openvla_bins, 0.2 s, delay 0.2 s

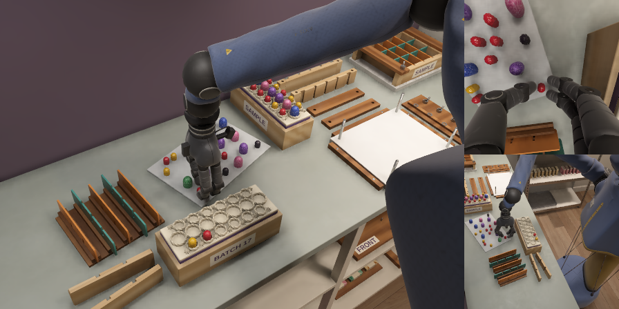R -74 75 1108, -4 72 69, 47 62 -63, 18, tips 0 -21 177, 15 20 178, -15 20 178. Camera 866, 4 -72 -69

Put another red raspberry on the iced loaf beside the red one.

128 128 129 128 128 128 31 128 128 128 128 128 128 128 128 128
